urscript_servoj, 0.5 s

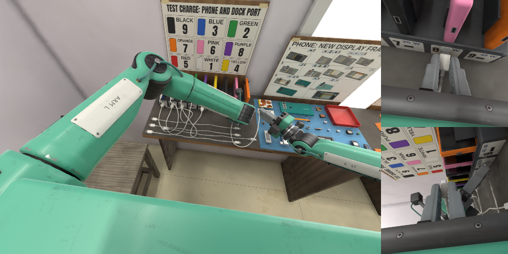R joints 63 64 -101 102 -110 -31 -92, 626 -245 116, 71 70 0, 0 -1 -100, 11. L joints 87 -9 -123 71 -133 60 -74, 684 -142 33, 69 0 -73, -1 -100 0, 15. Torso joints 648. Base. Camera 126 7 630, 59 8 -81, 14 -99 0
servoj([1.0945, 1.1084, -1.7586, 1.7740, -1.9216, -0.5412, -1.6030]) # right
rq_move(230) # right
servoj([1.5200, -0.1629, -2.1449, 1.2465, -2.3144, 1.0538, -1.2906]) # left
rq_move(221) # left
set_torso([0.648])
set_base([0.000, 0.000, 0.0000])

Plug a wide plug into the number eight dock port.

servoj([1.0956, 1.1039, -1.7601, 1.7674, -1.9237, -0.5411, -1.5977]) # right
rq_move(255) # right
servoj([1.5102, -0.1634, -2.1483, 1.1865, -2.3143, 1.0179, -1.3239]) # left
rq_move(255) # left
